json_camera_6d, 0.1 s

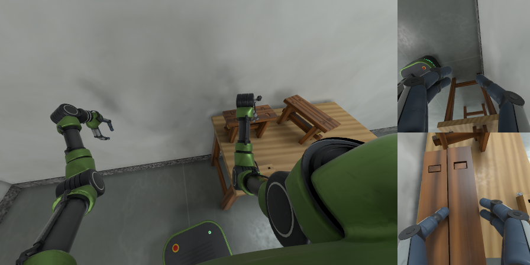R 327 -104 855, 56 42 71, 20 76 -62, 56, tips 0 -36 145, 12 37 147, -12 37 147. L -525 5 816, 16 61 78, 14 -80 59, 44, tips 0 31 146, 12 -29 147, -12 -31 147. Base. Camera 1578, 0 -63 -78
{"right": {"position": [0.327, -0.104, 0.855], "rotation": [0.801, -0.492, -0.342, 0.204, 0.761, -0.616], "gripper": 0.056, "thumb": [0.000, -0.036, 0.145], "index": [0.012, 0.037, 0.147], "middle": [-0.012, 0.037, 0.147]}, "left": {"position": [-0.525, 0.005, 0.816], "rotation": [-0.978, -0.018, 0.208, 0.140, -0.796, 0.589], "gripper": 0.044, "thumb": [0.000, 0.031, 0.146], "index": [0.012, -0.029, 0.147], "middle": [-0.012, -0.031, 0.147]}, "base": [0.000, 0.000, 0.000]}

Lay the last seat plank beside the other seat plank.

{"right": {"position": [0.327, -0.106, 0.852], "rotation": [0.800, -0.493, -0.341, 0.205, 0.759, -0.617], "gripper": 0.064, "thumb": [0.000, -0.041, 0.145], "index": [0.012, 0.042, 0.147], "middle": [-0.012, 0.042, 0.147]}, "left": {"position": [-0.525, 0.004, 0.816], "rotation": [-0.978, -0.018, 0.208, 0.140, -0.796, 0.590], "gripper": 0.044, "thumb": [0.000, 0.031, 0.146], "index": [0.012, -0.029, 0.147], "middle": [-0.012, -0.030, 0.147]}, "base": [0.000, 0.000, 0.000]}
